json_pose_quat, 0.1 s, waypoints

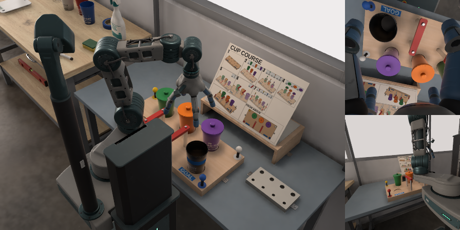R -48 -328 285, 0 0 -100, 87 -49 0, 160, tips 0 -93 157, 93 0 157, 0 94 157, -94 0 157. Base. Camera -794 437 1226, 55 -49 -68, -67 -74 0
{"arm": {"position": [-0.048, -0.328, 0.285], "rotation": [0.001, -0.863, -0.505, 0.000], "gripper": 0.160, "thumb": [0.000, -0.093, 0.157], "index": [0.093, 0.000, 0.157], "middle": [0.000, 0.094, 0.157], "ring": [-0.094, 0.000, 0.157]}, "base": [0.000, 0.000, 0.000]}

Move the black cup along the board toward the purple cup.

{"arm": {"position": [-0.047, -0.329, 0.286], "rotation": [0.001, -0.863, -0.506, -0.001], "thumb": [0.000, -0.094, 0.157], "middle": [0.000, 0.093, 0.157], "ring": [-0.093, 0.000, 0.157]}, "base": [-0.001, 0.000, 0.001]}
